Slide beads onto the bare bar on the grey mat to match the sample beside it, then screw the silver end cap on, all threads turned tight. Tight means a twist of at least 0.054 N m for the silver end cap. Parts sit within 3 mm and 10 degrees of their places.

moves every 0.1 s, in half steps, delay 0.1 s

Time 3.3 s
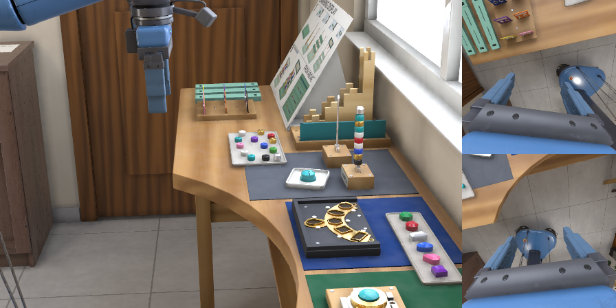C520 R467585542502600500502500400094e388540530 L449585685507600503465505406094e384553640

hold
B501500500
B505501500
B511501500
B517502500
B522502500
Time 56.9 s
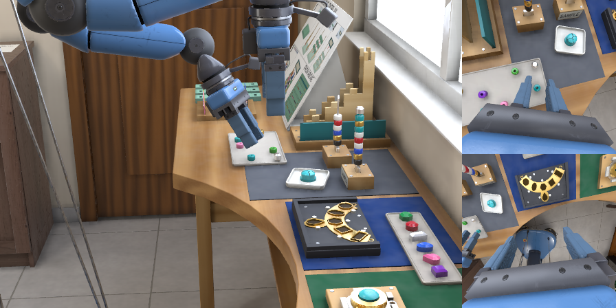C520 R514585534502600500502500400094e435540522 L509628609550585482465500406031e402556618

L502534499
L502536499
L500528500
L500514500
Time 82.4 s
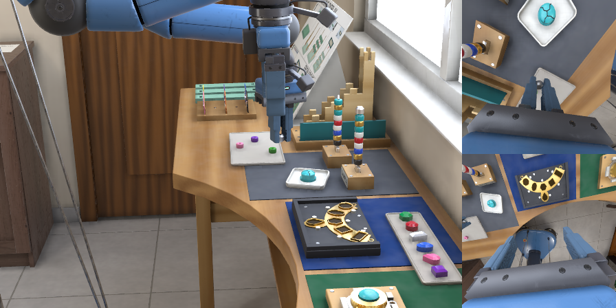C520 R514585534502600500502500400094e435540522 L524621608500600500408500462015e445550615

L539400497501468502500
L541404499501466502500
L543412498500464500500
L543436498500464500500
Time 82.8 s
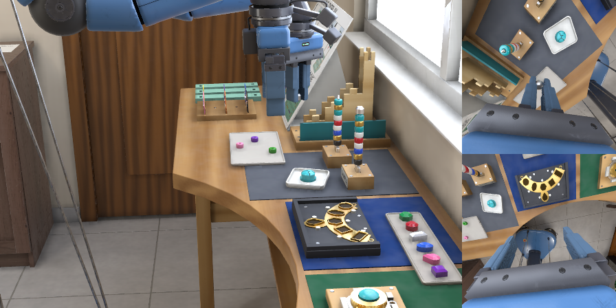C520 R514585534502600500502500400094e435540522 L533600608500600500421500439015e453546615

L543460496500464500500
L543478496500462500500
L545490498500462500500
L545498498500462500500
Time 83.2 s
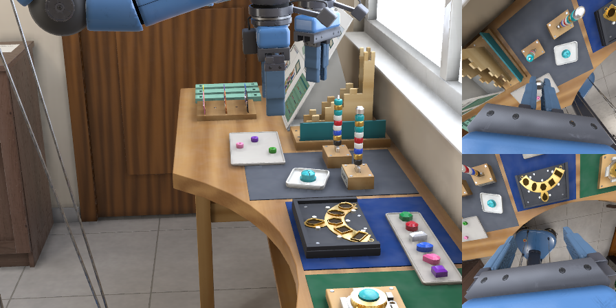C520 R514585534502600500502500400094e435540522 L542594607499600500441499419015e463540614

L543502498499464498500
L537506498499468498500
L529508498500474500500
L516508499500486500500
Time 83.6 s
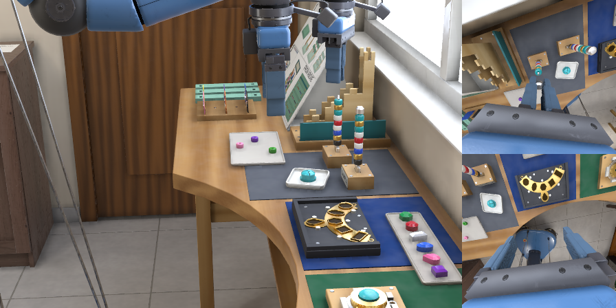C520 R514585534502600500502500400094e435540522 L551595607499600500463499407015e471533613

L506506500
hold
hold
L498500499
hold
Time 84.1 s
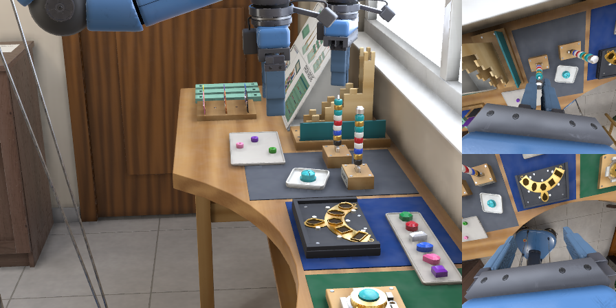C520 R514585534502600500502500400094e435540522 L551596607499600500464499407015e472533613

hold
hold
L500508500
L500518500
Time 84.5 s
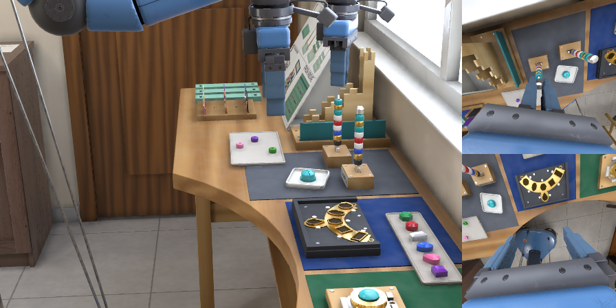C520 R514585534502600500502500400094e435540522 L551597607499600500464499407015e472533613

L498520501
L500516500
L500512500
L500510500
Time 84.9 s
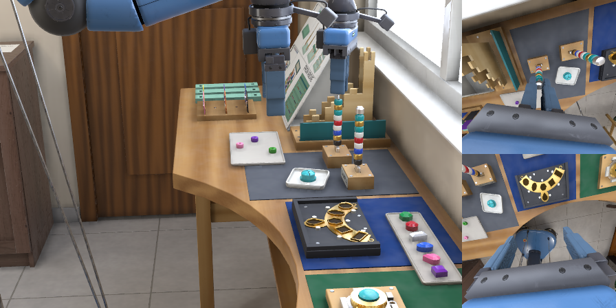C520 R514585534502600500502500400094e435540522 L551601607499600500464499407015e473532613

L500508500
L498508501
hold
hold
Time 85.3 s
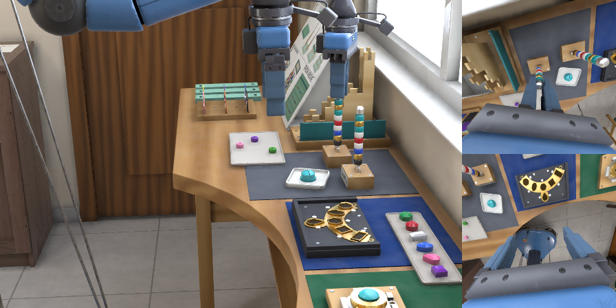C520 R514585534502600500502500400094e435540522 L551603607500600500464500407015e473532613

hold
L500500500500544500500
L500500500500590500500
L499502498500608500500
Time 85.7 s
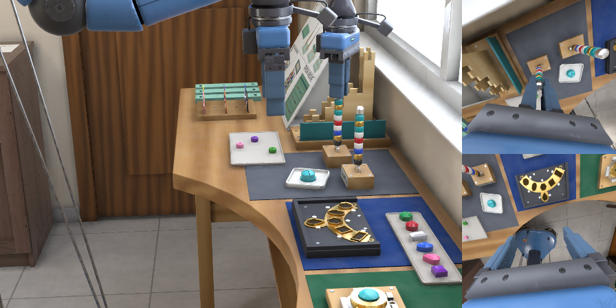C520 R514585534502600500502500400094e435540522 L551603607500600500436500423015e473532613

L499502498500610500500
L498500501500608500500
L498500501498608501500
L500502500498608501500
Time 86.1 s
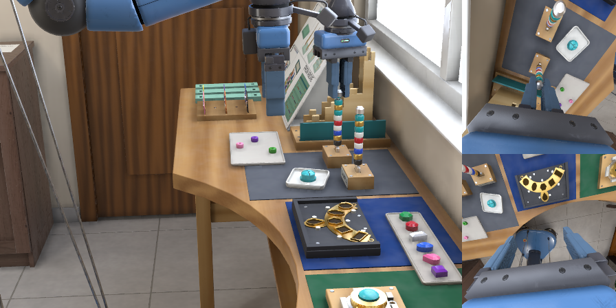C520 R514585534502600500502500400094e435540522 L551603607500600500400500496015e472533613

L500500500500608500500
L498500501500608500500
L498500501500610500500
L500500500500610500500
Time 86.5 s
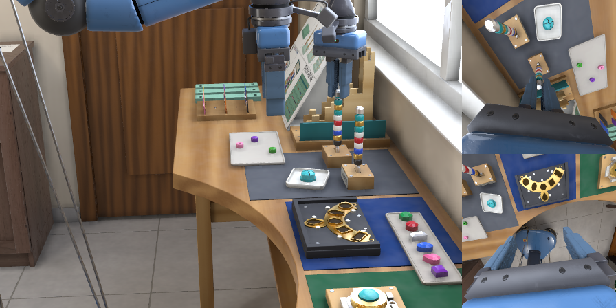C520 R514585534502600500502500400094e435540522 L551603607500600500429500571015e472533613

L500502500501608502500
L498500501500608500500
L498500501500608500500
L501502502500608500500
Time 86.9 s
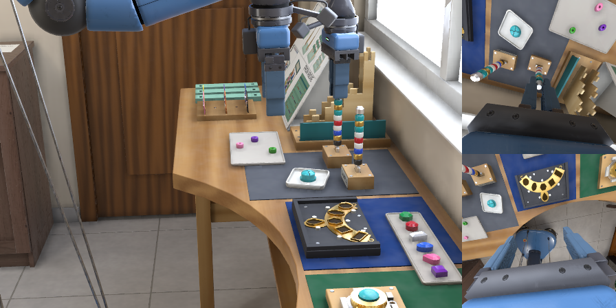C520 R514585534502600500502500400094e435540522 L551603607500600500504500600015e472533613

L501502502500610500500
L500500500500610500500
L500500500502608499500
L500502500500608500500
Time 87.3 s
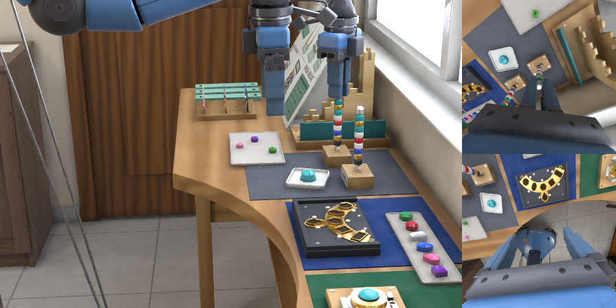C520 R514585534502600500502500400094e435540522 L551603607500600500576500565015e472533613

L501502502500608500500
L501500502500610500500
L500500500500610500500
L500502500499608498500
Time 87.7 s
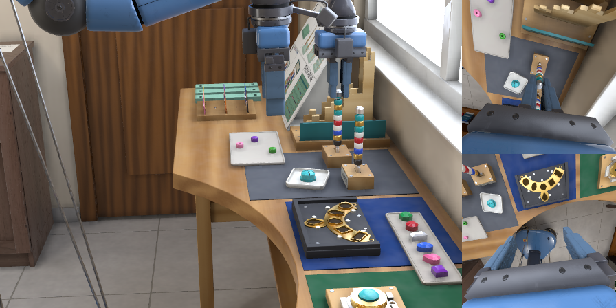C520 R514585534502600500502500400094e435540522 L551603607499600500599501487015e473532613

L500502500499608498500
L500500500500608500500
L500500500500608500500
L502500499500610500500
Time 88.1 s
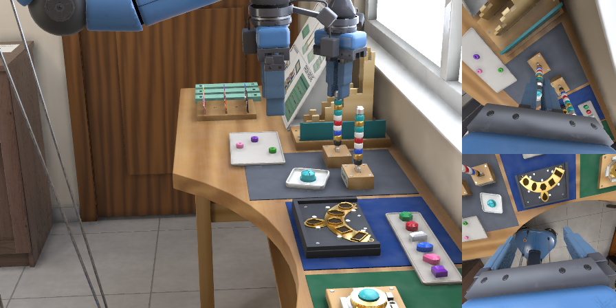C520 R514585534502600500502500400094e435540522 L551603607500600500558500419015e473532613

L500500500500602500500
L500500500500562500500
L500500500500522500500
hold
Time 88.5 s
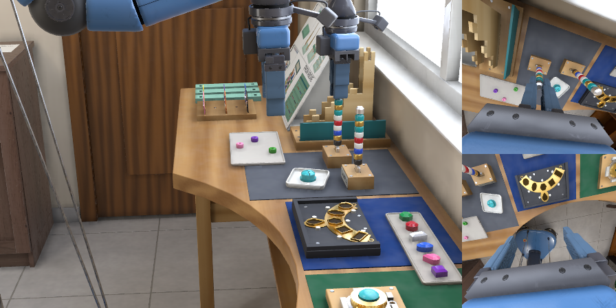C520 R514585534502600500502500400094e435540522 L551603607500600500513500401015e473532613

hold
L500500500500500500510
L500500500500500500508
hold
hold
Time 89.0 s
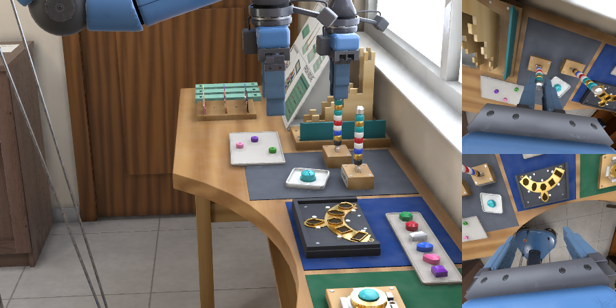C520 R514585534502600500502500400094e435540522 L551603607499600500513501401025e473532613

L500500500500492500500
L500500500500456500500
L498498501499418498500
L498498501499402498500
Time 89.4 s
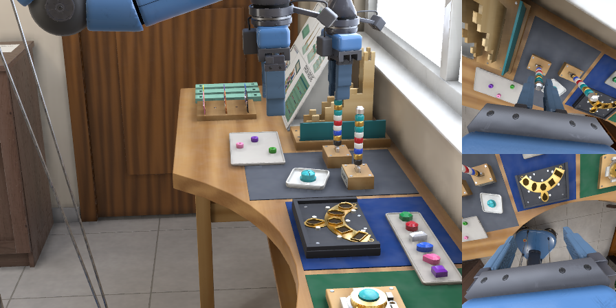C520 R514585534502600500502500400094e435540522 L551603607500600500544500410023e472532613

L498500501500398500500
L500500500501398502500
L500500500500398500500
L500498500500398500500
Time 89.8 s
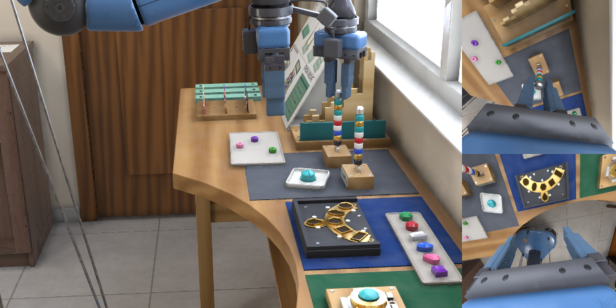C520 R514585534502600500502500400094e435540522 L551603607500600500594500467023e473532613

L498500501500398500500
L500500500500398500500
L500500500500398500500
L500498500500398500500
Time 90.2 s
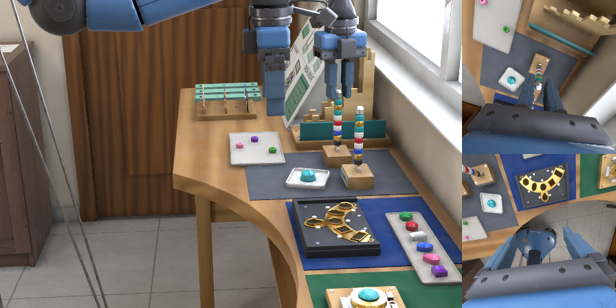C520 R514585534502600500502500400094e435540522 L551603607500600500591500542023e473532613

L498498501500398500500
L498500501500398500500
L500500500501398502500
L499500498501398502500
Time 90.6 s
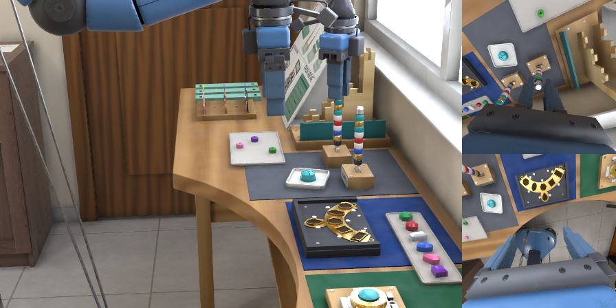C520 R514585534502600500502500400094e435540522 L551603607499600500535500594023e473532613

L499498498502398499500
L498498501502398499500
L500498500500398500500
L500500500500398500500
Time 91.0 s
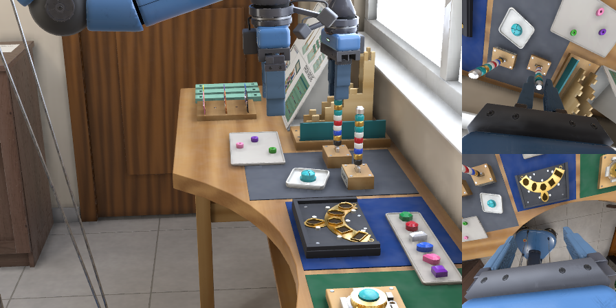C520 R514585534502600500502500400094e435540522 L551603607499600500459499591023e473532613

L500500500500398500500
L500500500499398498500
L500498500499398498500
L500498500500398500500
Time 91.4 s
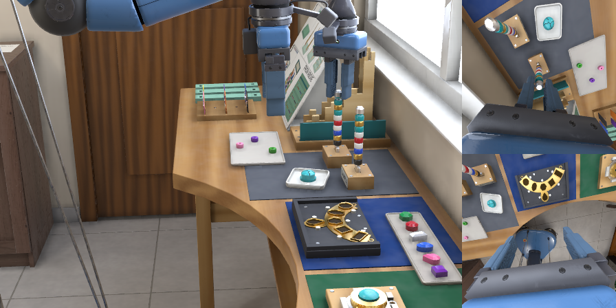C520 R514585534502600500502500400094e435540522 L551603607500600500407500536023e472533613

L500500500500404500500
L500500500500440500500
hold
hold
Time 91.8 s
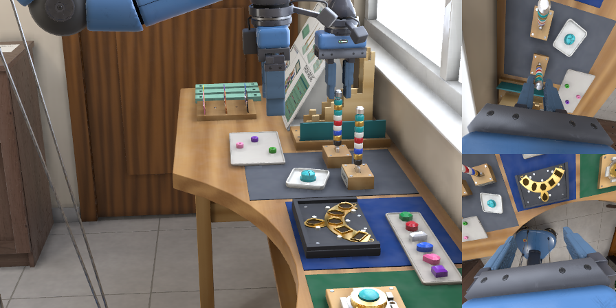C520 R514585534502600500502500400094e435540522 L551603607500600500400500491023e473532613

L498500501500500500477
hold
hold
L500498500
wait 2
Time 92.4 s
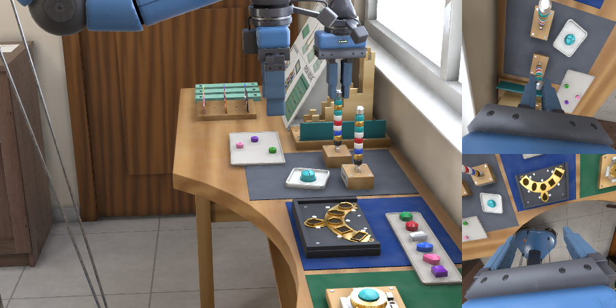C520 R514585534502600500502500400094e435540522 L551603607500600500400500491015e472533613

L500498500500508500500
L500498500500544500500
L500498500500582500500
L500498500500598500500
